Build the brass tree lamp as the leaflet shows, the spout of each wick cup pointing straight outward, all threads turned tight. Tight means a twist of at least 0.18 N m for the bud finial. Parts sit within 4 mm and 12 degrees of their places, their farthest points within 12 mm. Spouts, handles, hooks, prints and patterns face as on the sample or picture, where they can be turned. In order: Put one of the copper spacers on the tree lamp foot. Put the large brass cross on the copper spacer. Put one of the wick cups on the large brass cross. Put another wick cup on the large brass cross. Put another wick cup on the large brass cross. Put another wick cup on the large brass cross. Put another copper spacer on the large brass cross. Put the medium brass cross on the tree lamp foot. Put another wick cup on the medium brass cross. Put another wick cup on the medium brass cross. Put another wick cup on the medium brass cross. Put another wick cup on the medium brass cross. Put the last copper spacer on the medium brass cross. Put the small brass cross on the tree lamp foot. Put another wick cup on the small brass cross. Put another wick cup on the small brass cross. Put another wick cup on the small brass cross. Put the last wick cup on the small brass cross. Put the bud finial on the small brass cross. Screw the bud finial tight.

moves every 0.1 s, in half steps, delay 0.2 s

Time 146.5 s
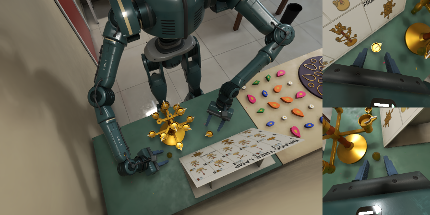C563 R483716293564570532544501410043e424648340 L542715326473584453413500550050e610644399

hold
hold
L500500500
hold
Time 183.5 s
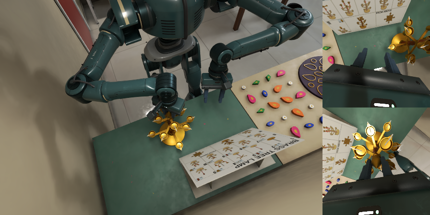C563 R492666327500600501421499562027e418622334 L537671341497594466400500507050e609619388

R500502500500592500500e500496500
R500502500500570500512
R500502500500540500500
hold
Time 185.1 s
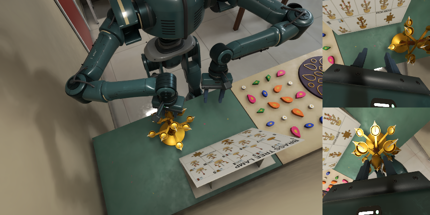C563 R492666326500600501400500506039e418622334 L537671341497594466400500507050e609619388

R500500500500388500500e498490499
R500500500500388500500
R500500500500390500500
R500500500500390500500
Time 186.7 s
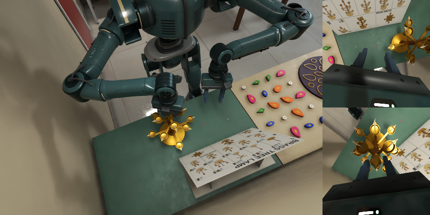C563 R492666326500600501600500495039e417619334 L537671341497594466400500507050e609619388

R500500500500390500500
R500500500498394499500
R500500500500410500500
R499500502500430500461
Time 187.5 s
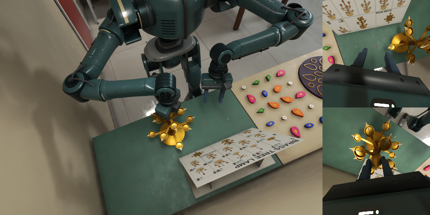C563 R492666326500600501548499587027e417619334 L537671341497594466400500507050e609619388

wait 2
R500500500500524500500
R500502500500554500500
R500502500500580500500e500496500
R500502500500596500500
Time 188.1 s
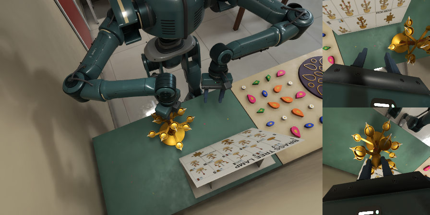C563 R492666326500600501558499582027e417620334 L537671341497594466400500507050e609619388

R500502500500606500500
R500502500500608500500
R500502500500608500500
R500502500500606500500
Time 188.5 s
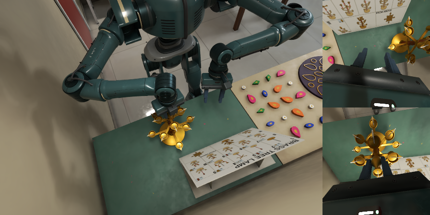C563 R492666326500600501596499527027e417620334 L537671341497594466400500507050e609619388

R500502500500606500500
R500502500500608500500e503494499
R500502500500608500500
R500502500500608500500
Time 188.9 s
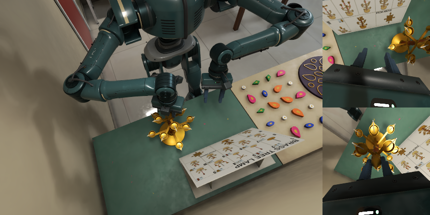C563 R492666326500600501588500453027e417620334 L537671341497594466400500507050e609619388

R500502500500606500500
R500502500500606500500
R500502500500608500500
R500502500500608500500
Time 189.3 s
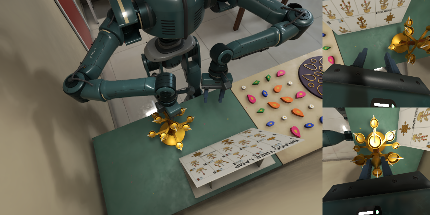C563 R492666326500600501531501405027e417620334 L537671341497594466400500507050e609619388

R500502500500608500500
R500502500500608500500
R500502500500608500500e500498500
R500502500500608500500
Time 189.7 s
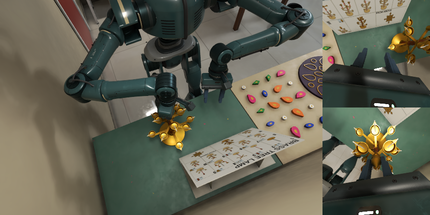C563 R492666326500600501457500410027e418621334 L537671341497594466400500507050e609619388

R500502500500606500500
R500502500500608500500
R500502500500608500500
R500502500500608500500
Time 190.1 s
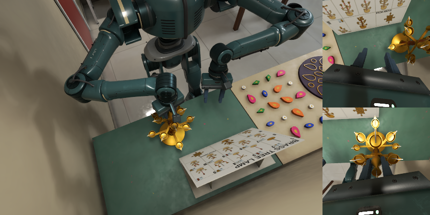C563 R492667326500600501406500465027e418621334 L537671341497594466400500507050e609619388

R500502500500608500500
R500502500500604500500e500500500
R500502500500588500500
R500502500500568500500
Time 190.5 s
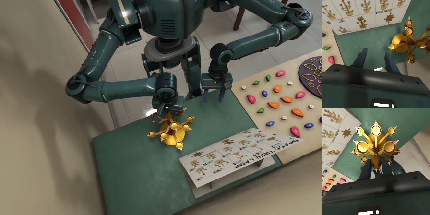C563 R492667326500600501408499539027e418622334 L537671341497594466400500507050e609619388

R501500498500540500500
R500500500500516500500
hold
hold
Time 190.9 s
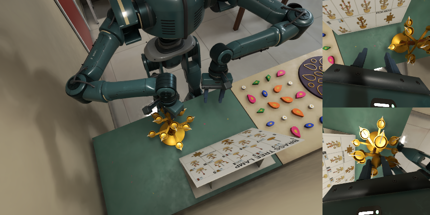C563 R492667327500600501430499571027e418622334 L537671341497594466400500507050e609619388

R500500500500526500500
R500502500500550500500
R501502498500562500500
R500502500500556500500
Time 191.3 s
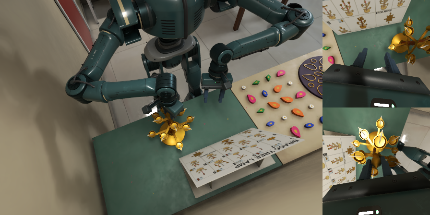C563 R492667327500600501438499579027e418623334 L537671341497594466400500507050e609619388

R500502500500536500500
R500500500500516500500
hold
hold
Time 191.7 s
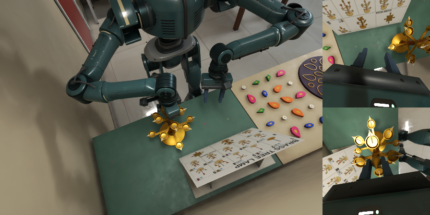C563 R492667327500600501465499594027e418623334 L537671341497594466400500507050e609619388

R500500500500500500512
hold
hold
hold
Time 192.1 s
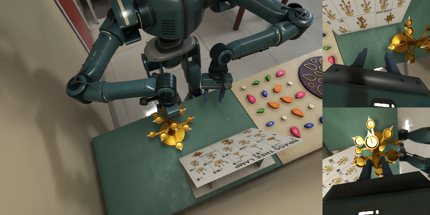C563 R492667327500600501466499594033e418623334 L537671341497594466400500507050e609619388

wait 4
R500498500500496500500
R500498500500474500500
R500500500500448500500
R500500500500420500500
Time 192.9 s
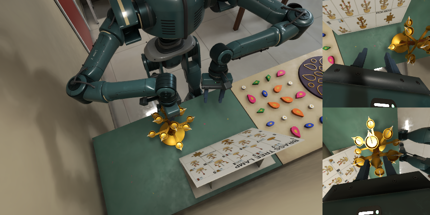C563 R492666327500600501463499593039e418623334 L537671341497594466400500507050e609619388

R500500500500404500500
R500500500500412500500
R500500500500430500461e498492499
R500500500500460500500
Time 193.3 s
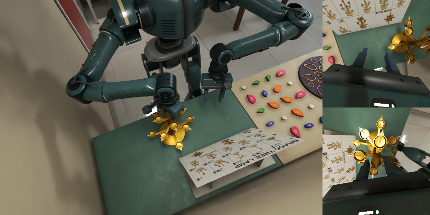C563 R492666327500600501419499558039e418623334 L537671341497594466400500507050e609619388

R498500499500484500500
R500500500
hold
hold
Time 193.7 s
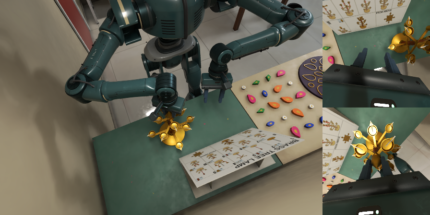C563 R492666327500600501407499536027e418622334 L537671341497594466400500507050e609619388

R500502500500524500500
R500502500500548500500
R500502500500560500500
R500502500499556502500
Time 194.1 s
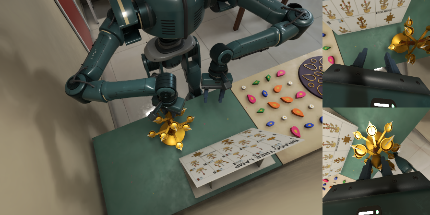C563 R492666327500600501413499550027e418622334 L537671341497594466400500507050e609619388

R500502500499536502500
R500500500500516500500
hold
hold
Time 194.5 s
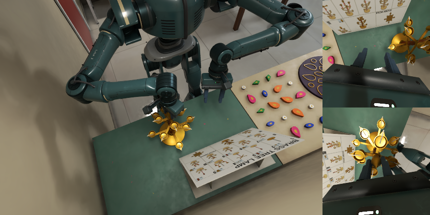C563 R492667327499600501429499570027e418623334 L537671341497594466400500507050e609619388

R498500499500502500513
hold
hold
hold
